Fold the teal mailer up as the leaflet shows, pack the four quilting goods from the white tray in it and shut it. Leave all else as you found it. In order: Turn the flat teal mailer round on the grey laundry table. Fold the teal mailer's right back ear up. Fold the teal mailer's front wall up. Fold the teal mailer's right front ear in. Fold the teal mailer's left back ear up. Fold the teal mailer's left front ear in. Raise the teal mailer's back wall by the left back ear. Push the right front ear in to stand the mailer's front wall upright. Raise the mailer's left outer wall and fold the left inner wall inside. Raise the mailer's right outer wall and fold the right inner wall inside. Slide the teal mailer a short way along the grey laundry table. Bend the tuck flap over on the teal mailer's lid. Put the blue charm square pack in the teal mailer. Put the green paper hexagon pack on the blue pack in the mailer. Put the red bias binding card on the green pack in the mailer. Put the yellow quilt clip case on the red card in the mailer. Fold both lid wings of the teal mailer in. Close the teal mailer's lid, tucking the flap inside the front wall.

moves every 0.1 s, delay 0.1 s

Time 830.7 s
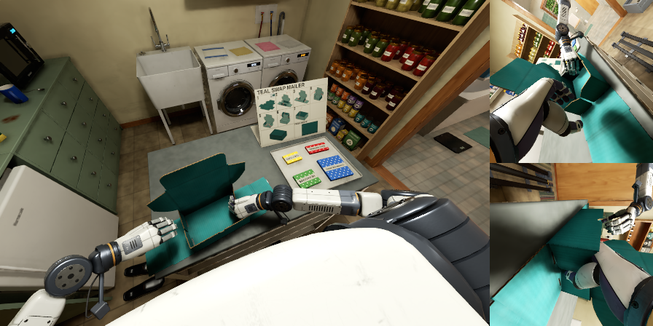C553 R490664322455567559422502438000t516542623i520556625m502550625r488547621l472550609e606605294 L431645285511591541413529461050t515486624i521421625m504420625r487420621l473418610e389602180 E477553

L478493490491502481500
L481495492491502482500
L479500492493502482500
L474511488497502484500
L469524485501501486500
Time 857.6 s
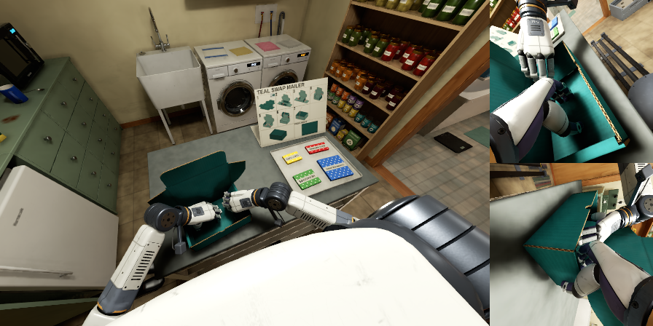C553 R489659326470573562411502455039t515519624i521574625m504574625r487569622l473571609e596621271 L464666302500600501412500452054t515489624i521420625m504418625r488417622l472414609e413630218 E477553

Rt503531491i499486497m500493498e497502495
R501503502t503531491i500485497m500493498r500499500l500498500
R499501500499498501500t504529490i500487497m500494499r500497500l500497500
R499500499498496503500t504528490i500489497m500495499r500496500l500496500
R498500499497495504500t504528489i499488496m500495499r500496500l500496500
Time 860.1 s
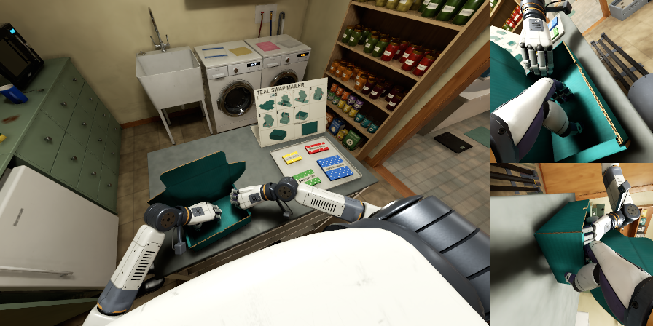C553 R493659327457573554417491445004t515539622i522557624m504558623r488558622l473559609e605611281 L464666302500600500412500452055t515490624i521421625m504418625r488417622l472414609e413630218 E477553

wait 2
Rt502516494i499494498m500496499r500498499
Rt500500501i500499500m500499500r501500500
Rt500498500i500502500m500502500r500502500l500502500
Rt500497500i501504500m500504500r500505500l500505500
Rt500493500i500508501m500508501r500509500l500509500
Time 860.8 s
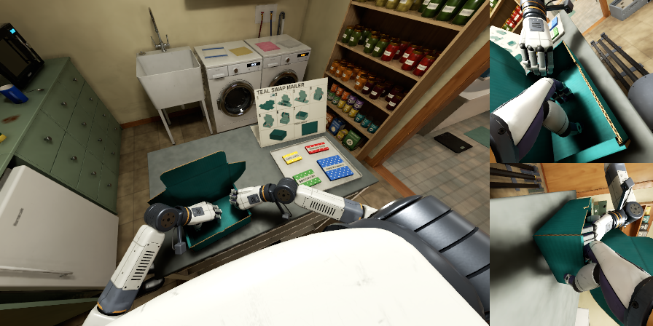C553 R493659327458573555416492447008t515535623i522558624m504558623r487558622l473559609e604612281 L464666302500600500412500452055t515489624i521421625m504418625r488417622l472414609e413630218 E477553

Rt500491500i500508501r500509500l500509500
Rt500491501i499506501m500505502
Rt500496501l500504501
R496501500501502497500m500502501
R492501498504507492500
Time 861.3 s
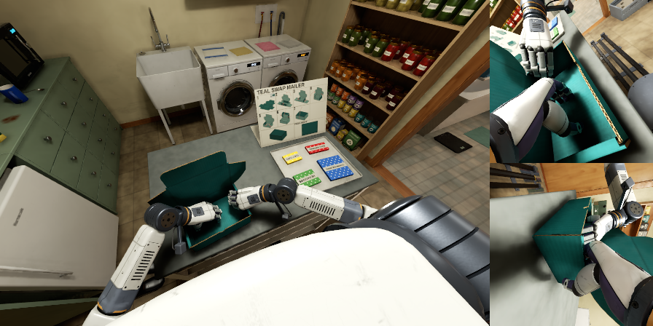C553 R493659327459573555416492447026t515525624i521566625m504566625r487568622l472570609e604612281 L464666302500600500412500452055t515489624i521421625m504418625r488417622l472414609e413630218 E477553

R491500498505509491500
R495499500503507495500
hold
hold
hold
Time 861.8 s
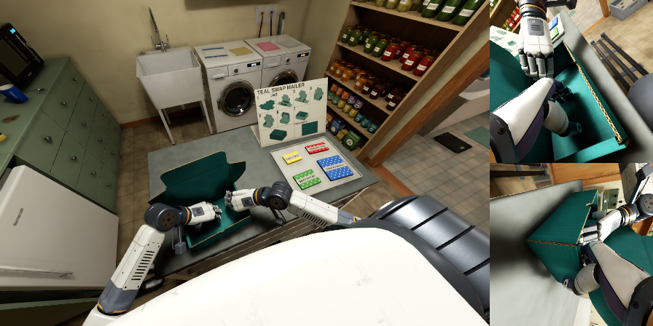C553 R491659327471573562411502455026t515525625i521567625m504567625r487568622l473570610e598619273 L464666302500600500412500452055t515489624i521420625m504418625r488417622l472414609e414630218 E477553

R500501500499497502500t500506500i500497500m500495500r500494500l500495500
R501502500498495504500
R502501502497494505500t500501499i500497500r500494500l500495500
R502500502496494506500t501500499i500497500m500495500r500494500l500494500
R502500502496494506500i500497500m500495500r500494500l500494500
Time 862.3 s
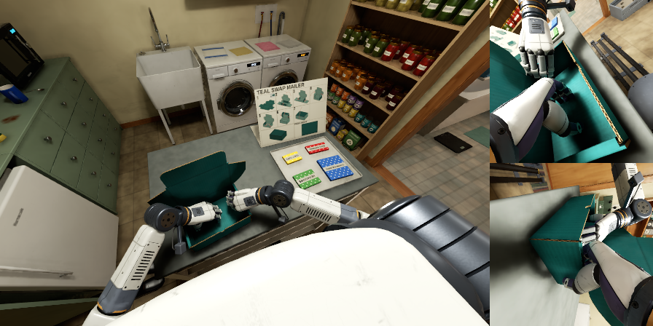C553 R491659326463573558414496449021t514527625i521564625m504562625r487562622l472565610e601616277 L464666302500600500412500452055t515489624i521421625m504418625r488417622l472414609e413630218 E477553

R503500503497494505500i500496500m500495500r500494500l500494500
R503500503497494505500i500496500m500495500r500494500l500494499
R503500503497494505500i500496500m500495500r500494500l500494499e508484518
R503501503496494505500i500496500m500495500l500495500
R503501504496494506500i500496500m500495500
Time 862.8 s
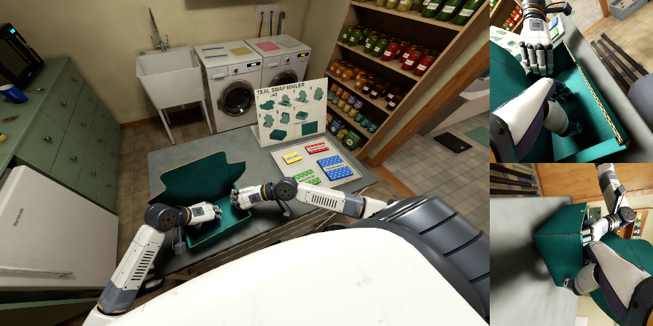C553 R493659326451572549420486441014t515527624i521558625m504555625r487553622l472555609e606608286 L464666302500600500412500452055t515489624i521421625m504418625r488417622l472414609e413630218 E477553

R503501503497494506500i500496500e501498503
R503500503497495506500i500496500m500500499
R503500504497495505500i500496500m500500499r501498499
R502501504497496504500t500506499i499498499m500496498r501496498l501498499
R501502503501502498500t501518496i499492497m501493498r501495498
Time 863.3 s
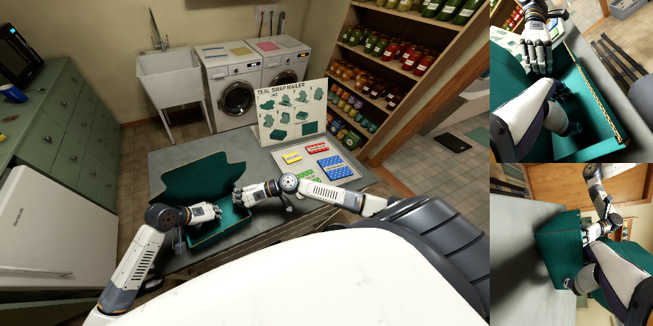C553 R493658327440569540428475435012t515527624i522555626m504554625r487553623l472554610e607607288 L464666302500600500412500452054t515488624i521419625m504418625r488417622l472414609e414630218 E477553

R500504502504508492500t503530489i499486493m501490496r501495498l501498499
R499503501505511489500t505537483i499482491m501488494r501493497l501497499
R497503499505511490500t505534484r501492496
R497502500504509492500t505534484i498482491m501486493
R499502502502506496500
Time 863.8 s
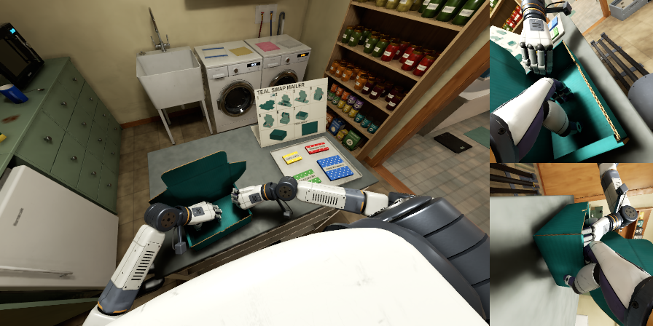C553 R493659327455572552418490443003t514533623i519551624m502551625r487552622l471552609e608604291 L464666302500600501412500452054t515487624i521419625m504418625r488417622l472414609e414630218 E477553

Rt505535483i500483492r501494497
R500502502m498487493
hold
hold
R499504501500502498500
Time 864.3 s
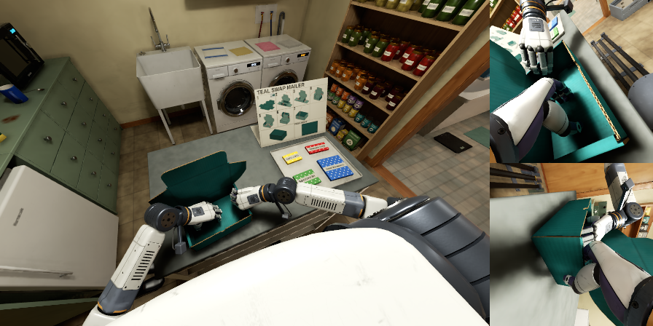C553 R493659327458572555416492446003t515532624i521551624m506551625r487551621l472551609e607607288 L464666302500600501412500452054t515488624i521419625m504418625r488417622l472414609e414630218 E477553

R498506502501504496500t504530487i499488494m500489494r501495498
R498510502501505496500t503525490i499491496m500491495r501496499l501500500
R499514502501504497500t503522492i499493497m499491496r501497499
R500521502t503520493i499495498
R500526502t503518495i500494498m498494498
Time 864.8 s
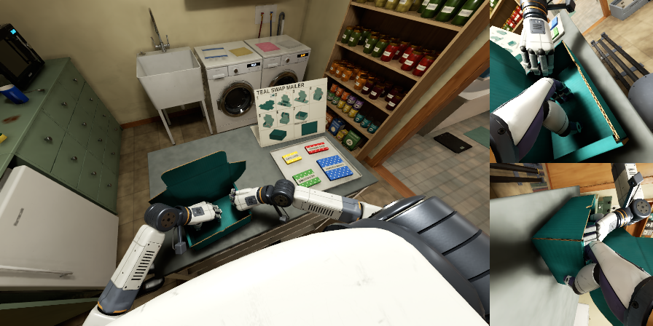C553 R492660327463572559414497450004t513531623i521550624m506550625r487551622l472551609e604611285 L464666303500600501413500452054t514487624i520419625m504418625r488417622l472414609e413630219 E477553

R500527503t504516496i500494498m499494498r501498499
R500523502t505515496i500495498
R501521502m501495498
Rt506515496r500499500
hold
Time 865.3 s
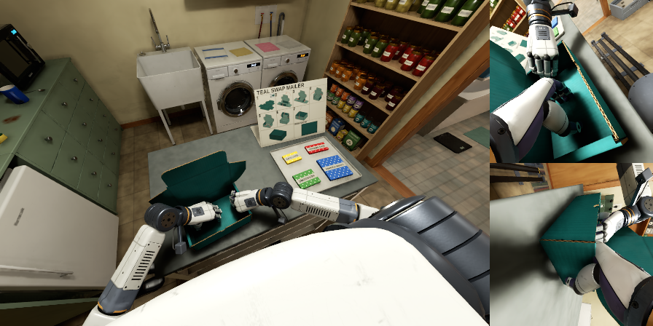C553 R492664328465573558413497451004t509530623i521550624m504550626r488551621l473551609e603612285 L464666303500600501413500451054t514487624i520419625m504418625r488417622l472414609e413630219 E477553

Rt507514497i499496499l500501500
R501518503
Ri499497499m500496498
hold
R500512503t503507499i500498499m500498499
R499502502t500500499i501500500m501500500r500499500
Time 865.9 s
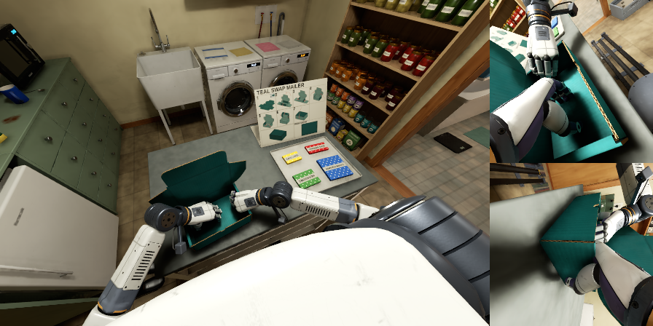C553 R492664327465574557413497451005t509530624i520550624m504550626r488551622l472552609e603612285 L464666303500600501413500451054t514487624i520419625m504418625r488417622l472414609e413630219 E477553

R500492501499500500500t500498500i500502500m500502500r500502500l500502500
R503484500492500497500t500496500i500504500m500504500r500505500l500504500
R505478498487500494500t502491500i500517501m500516499r499517500l500511500
R507478497485500492500t504490500i500517500m500521498r500515500l499516501
R506479496484500491500t504497500i500516500m500516499r501509499l500512501 L497507501502500501500
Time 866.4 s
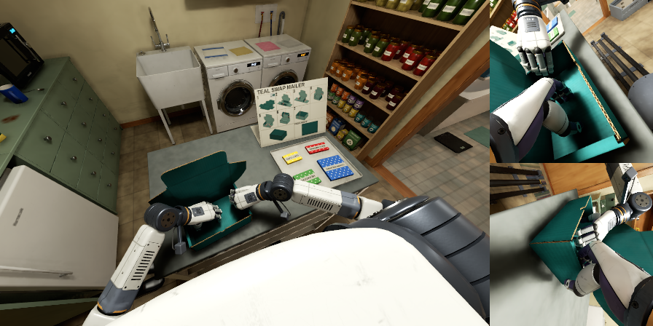C553 R494658325470583547413497451021t510524624i521560625m504560626r487561622l472559609e604610287 L464666302500600501412500452054t515488624i521419625m504418625r488417622l472414609e413630218 E477553

R504479495484501490500t504502501i500506500m500507500r501507500l500510500 L495501504507501504500
R504478495484501489500m500500501r500504500 L492499512511501506500
R504478494484501489500 L489500521513501507500t500501500
R507478494486502490500t501501500 L490501520511500506500t500502500i500499500m500499501
R512477495488503492500 L494501512507500504500
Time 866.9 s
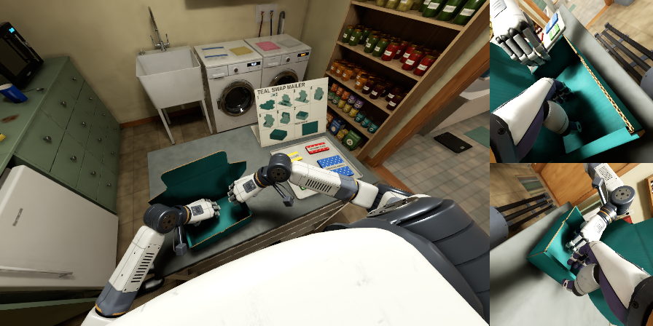C553 R498647321486596523412499453032t515523625i521570625m504571626r488570622l472572609e601607297 L461666308492599515412500453055t515488625i521418626m504418625r488417622l472414609e413629217 E477553

R511473500492507495500 L494502511
R503467506495513498500 L488502521500501500500
R495464510498517500500 L482502531500501500500
R492463514499519500500 L479502536500502500500e497496530
R491461514499519500500 L479501536e499495531
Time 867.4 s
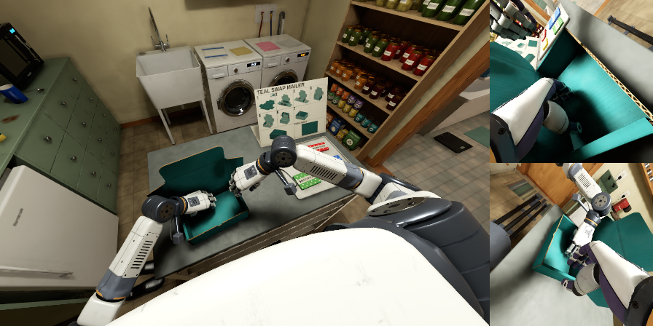C553 R500632322495599514404499471031t515524625i521570625m504570626r488570622l472572609e601603303 L455666318491598519411501454058t515489625i521417626m504417626r488417622l473414609e411628223 E477553

R490458514499519500500 L479501536500502500500
R488460514499519500500 L483501529
R485463514498519500500 L491501516
R481466515497519500500e464503524 L500500500497500499500l498501500
R478467515497519500500e458501526 L505499488492500497500
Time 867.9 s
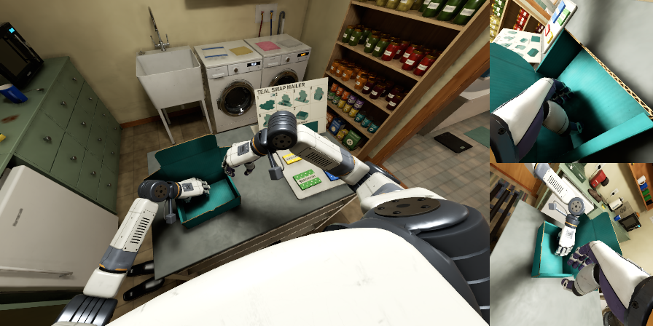C553 R494612329499599513400499503031t515524625i521570625m504570626r488570622l472572609e591603312 L448666331492598519410501456058t515489625i521417626m504417626r488417622l473414609e410626235 E477553

R476467515497519500500e456497527 L508497482488500495500i500501500l499500500
R475466515497519500500e455492528 L508496481486500494500
R476468515497518501500 L507499485489500495500l501499500
R478471514498518501500 L504505492494500497500l501500500
R477475514498519502500e471478522 L501510497
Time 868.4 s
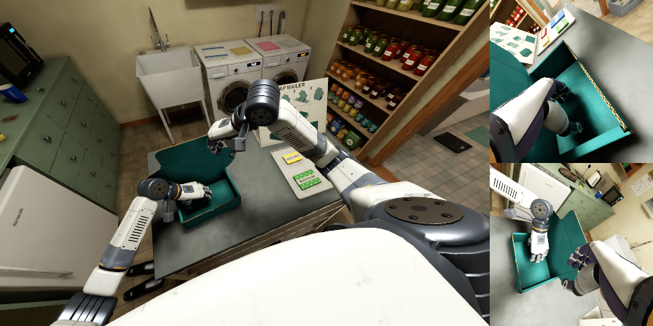C553 R483596336502600507406499535031t515524625i521570625m504570626r488570622l472572609e570600325 L452665323499600501410500456057t515490625i521417626m504417626r488417622l472414609e410625236 E477553

R472477517500519503500e472476521 L500511499
R468481520502518504500 L500511499
R465488521503517505500 Lt500499500i500499500m500499500
R464495521502515505500
R465500521502512504500 Lm500498500
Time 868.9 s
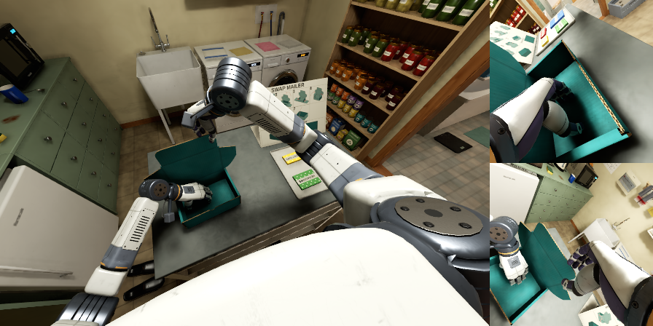C553 R468586346498600508422493562031t515524625i521570625m504570626r488570622l472572609e554592334 L452666323500600501410500456057t515491624i521418625m504418625r488417622l473414609e410626237 E477553

R473503516502507503500
R484503510501504502500 L499511499t500498500i500498500
R493502505 Lm499498500
hold
Lt500497500
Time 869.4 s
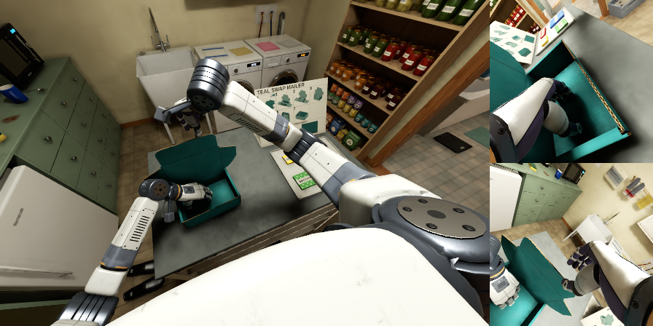C553 R458586351495599509429490570031t515524625i521570625m504570626r488570622l472572609e544591335 L452666323500600501410500456058t515490624i521418625m504417625r488417622l473414609e410626237 E477553

Lm500498501
hold
Li500498500
hold
R500501503
R500502503 Lt500496500
R500502503
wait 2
R501512500500499500500t500505500i500495500m500495500r500495500l500496500 Li499497501m501499501
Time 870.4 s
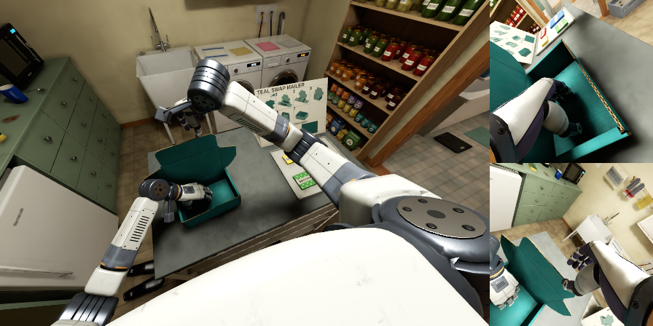C553 R458587351495599510429490569031t515524625i521570625m504570626r488570622l472572609e545591335 L452666323500600501410500456058t515490624i521417625m504417625r488417622l473414609e410626237 E477553

R501523498500498500500t501510498i500496499m500497499 Lt500496501
R501530498t500504500i500496500m500496500r500496500
R500529501500499500500t501511497i500494499m500496499
R500520502t499498501i500499501m500499500
Rt500508498i500497499m500497499
